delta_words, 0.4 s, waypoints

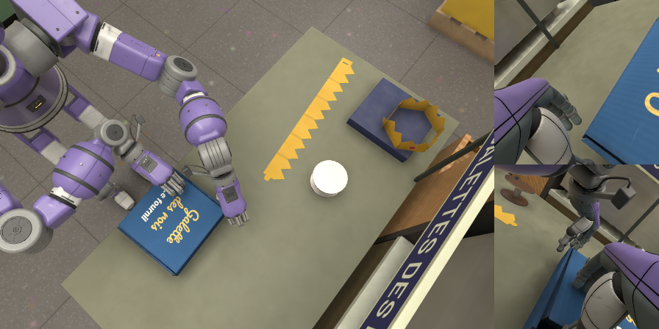R -221 938 271, 19 97 -14, 78 -23 -58, 55, tips 16 10 125, 21 79 126, 4 81 125, -13 71 122. L -54 964 191, 0 100 0, -40 0 92, 48, tips 15 -15 124, 21 -78 126, 4 -78 125, -12 -79 121. Base. Camera 1018, 0 95 32, 100 0 0

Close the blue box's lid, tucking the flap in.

R left 2 down 15 tipaway 3 tipleft 5 close 16t501532494i500482498m501485499r500498500 L right 1 down 1 near 1 tipaway 0 open 1t500500500m500500500r500500500 B500500500
